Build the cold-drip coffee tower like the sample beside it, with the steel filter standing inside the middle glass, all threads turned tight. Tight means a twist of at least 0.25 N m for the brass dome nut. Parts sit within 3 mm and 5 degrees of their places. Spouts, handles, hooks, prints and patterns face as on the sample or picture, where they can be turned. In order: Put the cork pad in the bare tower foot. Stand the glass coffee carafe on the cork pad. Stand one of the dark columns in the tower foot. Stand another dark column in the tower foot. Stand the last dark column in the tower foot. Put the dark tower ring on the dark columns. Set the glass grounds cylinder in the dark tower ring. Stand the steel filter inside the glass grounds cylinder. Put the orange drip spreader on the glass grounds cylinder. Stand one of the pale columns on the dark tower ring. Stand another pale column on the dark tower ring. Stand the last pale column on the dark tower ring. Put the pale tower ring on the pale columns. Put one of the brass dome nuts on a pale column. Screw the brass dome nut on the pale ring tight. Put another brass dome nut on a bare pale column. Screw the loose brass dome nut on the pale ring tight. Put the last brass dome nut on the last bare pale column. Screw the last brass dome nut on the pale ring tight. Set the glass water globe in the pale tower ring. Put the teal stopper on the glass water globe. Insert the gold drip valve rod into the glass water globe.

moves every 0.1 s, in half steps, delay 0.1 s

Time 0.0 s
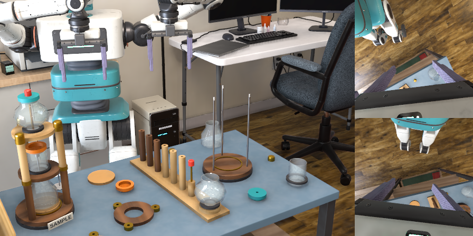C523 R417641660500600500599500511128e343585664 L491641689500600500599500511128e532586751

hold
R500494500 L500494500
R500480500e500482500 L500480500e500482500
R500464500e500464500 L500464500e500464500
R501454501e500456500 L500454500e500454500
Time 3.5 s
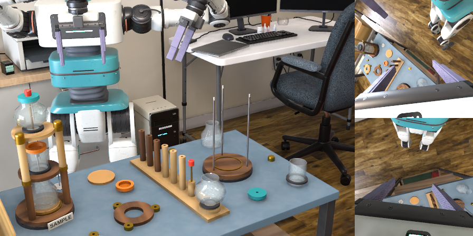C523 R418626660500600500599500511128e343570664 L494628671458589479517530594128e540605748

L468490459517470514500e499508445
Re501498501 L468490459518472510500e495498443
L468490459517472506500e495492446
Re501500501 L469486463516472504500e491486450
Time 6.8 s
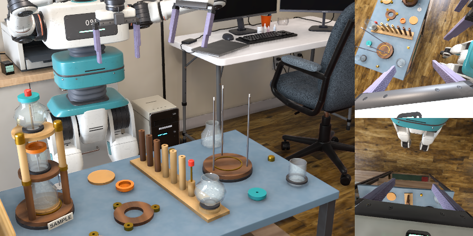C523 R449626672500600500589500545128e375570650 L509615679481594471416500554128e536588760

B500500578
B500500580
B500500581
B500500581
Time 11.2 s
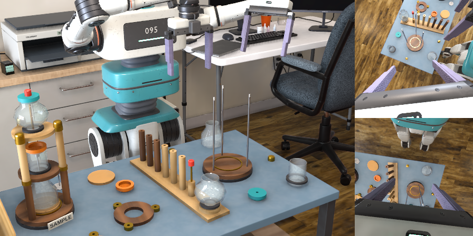C523 R508626634500600500587500549128e438570608 L568615643482594471414500551128e592588728

hold
R500500497 L500502497
hold
hold
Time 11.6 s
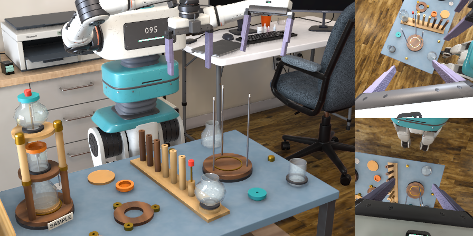C523 R508626634500600500587500549128e438570609 L568615643482594470414500551128e592588729

hold
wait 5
R489500494500502500500 L504490507501500499500
R473502484 L511480517504500499472
R452514471500506500500 L525482537513500493500
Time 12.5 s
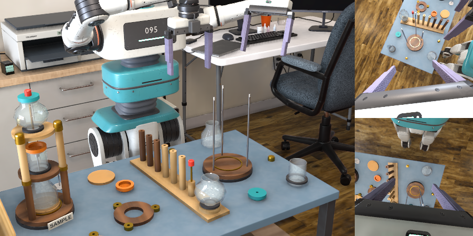C523 R507626634500600500587500548128e437570608 L568615644483594471414500551128e592588728

R432530460500508500482 L540496556520500486500
R423542453500510500500 L553514568526500483500
R421546451500510500500 L560528576528500483500e497490525
R421550454501510501500e414528481 L560534576527500485500e495486538
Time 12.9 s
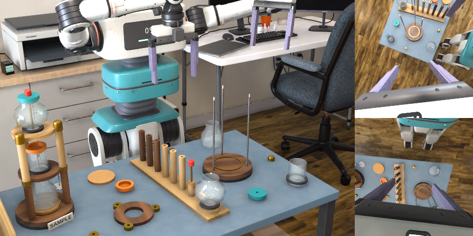C523 R494632625501600500590499543128e423574602 L577614655491598483414500551100e591586730

R421552454500510503500 L552532570521500487500e495490538
R424554454499510501500 L539522551514500492500e497498534
R424556454499510501500 L525512531e498502521
R424558454501508501500 L511506514
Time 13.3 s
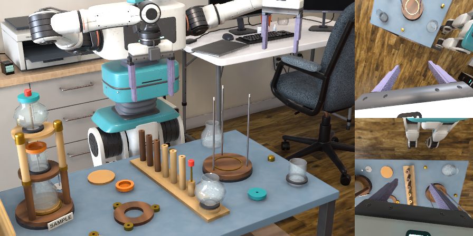C523 R477644615501600500593500536110e403582598 L588620670499600499414500551100e590585738

R425560455501508501500
R427562457499510501500
R430564457499510501500
R433566457500508500500
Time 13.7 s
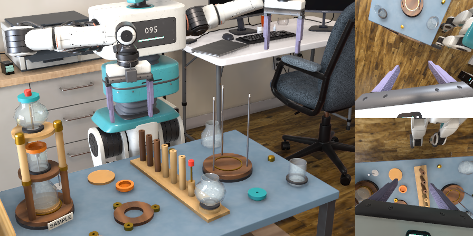C523 R460657605500600500595500530110e385591600 L589621671500600500414500551100e590585740

R432570460500508500500
R437574461499508501500
R442578464499508501500e459522524
R452580471499506501500
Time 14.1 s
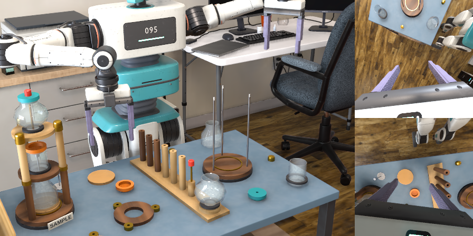C523 R445673596500600501597500524110e371600605 L589621671500600500414500551100e590585740

R465578478499504501500
R480562489
R492540494
R499520499499500499500
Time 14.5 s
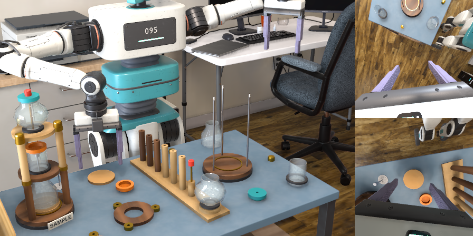C523 R437689591500600500598500520110e366605608 L589621671500600500414500551100e590585740

hold
hold
hold
R500508500
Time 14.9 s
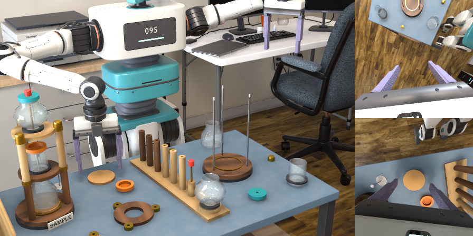C523 R437692591500600500598500520110e366606608 L589621671500600500414500551100e590585740

R501518501
R501526501
R500528500500502500500
R500524500
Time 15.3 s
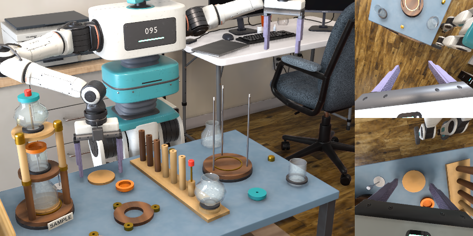C523 R437696591500600500598500520110e367607608 L589621671500600500414500551100e590585740

R500518500
hold
R500502500
R500500500500500500466
